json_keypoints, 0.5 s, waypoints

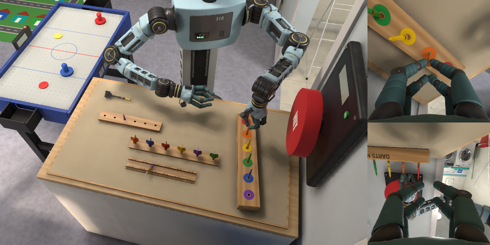R 393 -50 121, 34 93 -13, -94 33 -8, 16, tips 18 -16 131, 19 17 131, -19 16 131, -19 -16 131. L 558 98 122, 2 -1 -100, -91 -42 -2, 0, tips 19 8 130, 19 -8 130, -19 -6 130, -19 4 130. Base. Camera 1230 -305 1142, -58 9 -81, 16 99 0
{"right": {"points": [351.8, -161.8, 136.5, 409.8, -56.2, 122.0, 375.7, -44.1, 119.3], "thumb": [18.2, -16.0, 131.1], "index": [18.6, 16.5, 131.3], "middle": [-18.6, 15.9, 131.1], "ring": [-18.6, -16.2, 131.1]}, "left": {"points": [555.8, 98.5, 242.4, 549.1, 93.5, 122.3, 567.4, 101.9, 122.6], "thumb": [18.5, 7.9, 130.4], "index": [18.6, -8.4, 130.4], "middle": [-18.6, -6.1, 130.1], "ring": [-18.6, 4.3, 130.1]}, "base": [0.0, 0.0, 0.000]}

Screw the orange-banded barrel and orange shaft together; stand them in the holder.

{"right": {"points": [352.2, -161.8, 136.2, 410.2, -56.2, 121.7, 376.0, -44.1, 119.0], "index": [18.6, 16.4, 131.5], "middle": [-18.6, 15.3, 131.2], "ring": [-18.6, -15.5, 130.9]}, "left": {"points": [578.9, 95.8, 239.8, 572.8, 101.1, 119.7, 585.5, 85.7, 120.0], "thumb": [18.5, -4.5, 124.3], "index": [18.6, 15.1, 116.8], "middle": [-18.6, 13.3, 118.4], "ring": [-18.6, -15.3, 118.2]}, "base": [-0.1, -0.2, 0.000]}
